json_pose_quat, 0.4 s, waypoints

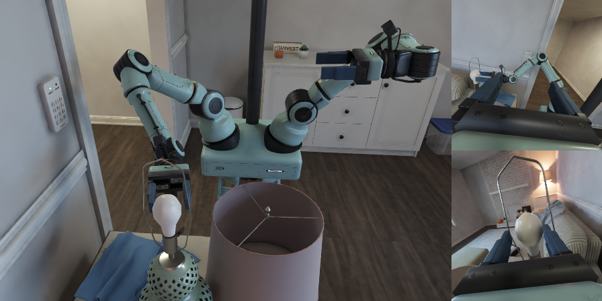R 560 -183 1049, 98 21 2, 21 -98 -1, 65. L 300 155 1287, -4 -100 -7, -100 4 6, 94. Camera 1123 -28 1511, -86 -5 -50, -7 100 1
{"right": {"position": [0.560, -0.183, 1.049], "rotation": [0.082, -0.698, -0.071, -0.708], "gripper": 0.065}, "left": {"position": [0.300, 0.155, 1.287], "rotation": [0.507, 0.522, -0.512, 0.457], "gripper": 0.094}}

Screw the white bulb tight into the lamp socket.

{"right": {"position": [0.573, -0.187, 1.045], "rotation": [0.125, -0.697, -0.126, -0.695]}, "left": {"position": [0.301, 0.155, 1.287]}}
